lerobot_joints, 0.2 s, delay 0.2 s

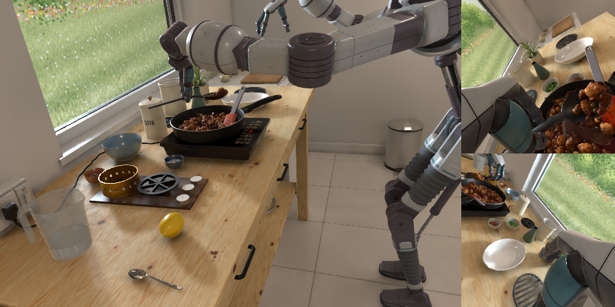R joints 73 57 -21 106 80 -92 -2, 682 -366 1214, 0 0 -100, 82 58 0, 119, tips 21 -14 152, 30 130 154, 6 130 155. L joints 101 50 -72 71 106 -68 -49, 861 333 1097, 8 0 -100, -44 90 -4, 13, tips 21 -39 153, 30 -71 155, 7 -73 155. Torso joints 497. Base. Camera 260 1503 1461, 33 -84 -43, -94 -32 -10
{"right_j1.pos": 73.2, "right_j2.pos": 57.5, "right_j3.pos": -21.2, "right_j4.pos": 106.2, "right_j5.pos": 79.6, "right_j6.pos": -91.9, "right_j7.pos": -2.0, "right_grip.pos": 100, "right_thumb_x.pos": 21.3, "right_thumb_y.pos": -13.7, "right_thumb_z.pos": 151.9, "right_index_x.pos": 29.9, "right_index_y.pos": 129.6, "right_index_z.pos": 153.6, "right_middle_x.pos": 5.8, "right_middle_y.pos": 130.3, "right_middle_z.pos": 154.5, "left_j1.pos": 101.3, "left_j2.pos": 50.0, "left_j3.pos": -72.2, "left_j4.pos": 70.8, "left_j5.pos": 106.2, "left_j6.pos": -67.6, "left_j7.pos": -49.2, "left_grip.pos": 11, "left_thumb_x.pos": 20.8, "left_thumb_y.pos": -38.9, "left_thumb_z.pos": 153.0, "left_index_x.pos": 29.9, "left_index_y.pos": -71.4, "left_index_z.pos": 154.9, "left_middle_x.pos": 6.6, "left_middle_y.pos": -72.8, "left_middle_z.pos": 155.2, "t1.pos": 496.6, "forward.pos": 0.0, "left.pos": 0.0, "turn_left.pos": 0.0}

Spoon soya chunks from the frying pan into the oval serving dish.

{"right_j1.pos": 73.2, "right_j2.pos": 57.5, "right_j3.pos": -21.2, "right_j4.pos": 106.2, "right_j5.pos": 79.6, "right_j6.pos": -91.9, "right_j7.pos": -2.0, "right_grip.pos": 100, "right_thumb_x.pos": 21.2, "right_thumb_y.pos": -13.5, "right_thumb_z.pos": 151.9, "right_index_x.pos": 30.0, "right_index_y.pos": 129.5, "right_index_z.pos": 153.6, "right_middle_x.pos": 5.7, "right_middle_y.pos": 130.2, "right_middle_z.pos": 154.5, "left_j1.pos": 101.5, "left_j2.pos": 51.9, "left_j3.pos": -72.5, "left_j4.pos": 74.4, "left_j5.pos": 103.3, "left_j6.pos": -64.0, "left_j7.pos": -40.8, "left_grip.pos": 0, "left_thumb_x.pos": 24.8, "left_thumb_y.pos": -55.4, "left_thumb_z.pos": 148.1, "left_index_x.pos": 28.7, "left_index_y.pos": -58.4, "left_index_z.pos": 149.9, "left_middle_x.pos": 6.7, "left_middle_y.pos": -69.7, "left_middle_z.pos": 153.0, "t1.pos": 496.7, "forward.pos": -0.1, "left.pos": -0.1, "turn_left.pos": 0.0}
